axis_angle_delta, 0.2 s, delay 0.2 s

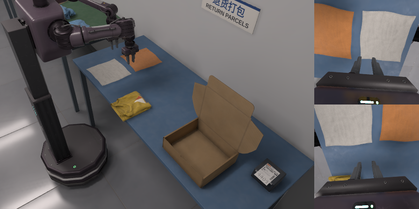R 518 -106 962, 0 0 -100, 100 1 0, 31. L 519 117 963, 0 0 -100, -100 0 0, 30. Base. Camera -291 -1414 2042, 45 55 -70, 80 -61 4

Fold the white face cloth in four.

right position: 0.0 -0.1 0.0; rotation: 0.99 0.13 -0.03 0.2
left position: 0.0 -0.1 0.0; rotation: 0.99 0.12 -0.09 0.2
base: -0.4 4.6 0.0
